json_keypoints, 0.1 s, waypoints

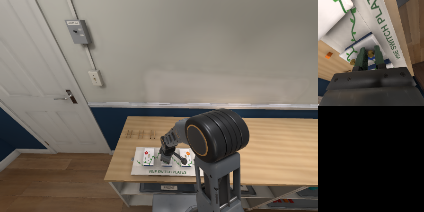R 353 118 69, 0 0 -100, -92 40 0, 20. Base. Camera 27 167 730, 80 0 -60, 1 -100 0
{"arm": {"points": [352.7, 118.3, 189.3, 370.8, 110.2, 69.4, 334.5, 125.8, 69.3]}, "base": [0.0, 0.0, 0.000]}

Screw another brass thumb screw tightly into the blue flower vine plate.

{"arm": {"points": [352.6, 118.7, 202.3, 370.8, 110.4, 82.4, 334.4, 125.9, 82.3]}}
